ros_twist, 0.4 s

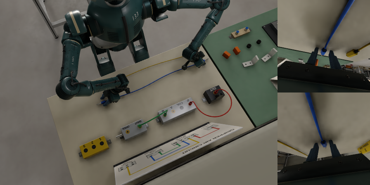R 318 -229 17, 1 -60 -80, 100 1 1, 36. L 310 421 16, 0 61 -80, -100 -1 0, 36. Base. Camera 816 -213 1267, -35 14 -93, 40 92 -1

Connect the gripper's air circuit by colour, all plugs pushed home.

right_twist: {linear: {x: 0.001, y: 0.002, z: 0.000}, angular: {x: 0.00, y: 0.00, z: 0.00}}
right_gripper: {position: 0.000}
left_twist: {linear: {x: -0.001, y: -0.002, z: -0.001}, angular: {x: 0.01, y: -0.02, z: 0.00}}
left_gripper: {position: 0.000}
cmd_vel: {linear: {x: 0.000, y: 0.000}, angular: {z: 0.000}}
